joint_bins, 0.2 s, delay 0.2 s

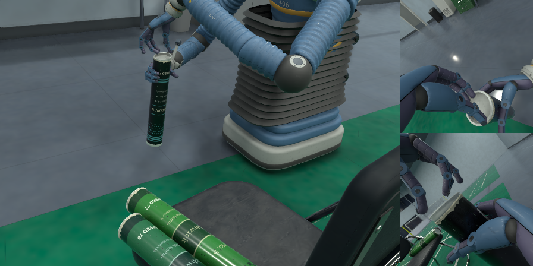R joints 36 35 -38 116 16 -8 106, 691 -11 499, 17 98 1, 98 -17 4, 58, tips 11 9 146, 22 83 141, 6 80 142, -10 85 137. L joints 89 29 -64 116 56 -83 38, 697 -36 592, -11 2 -99, -77 64 10, 34, tips 18 -14 144, 23 -63 142, 5 -64 143, -10 -112 138. Torso joints 51. Camera 1385 1251 1080, -49 -71 -50, -84 53 7

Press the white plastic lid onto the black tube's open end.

128 128 128 128 128 128 128 94 128 128 128 128 128 128 128 128 128 128 128 128 129 128 129 123 148 135 92 62 128 128 128 128 128 128 128 128 128 128 128 128 128
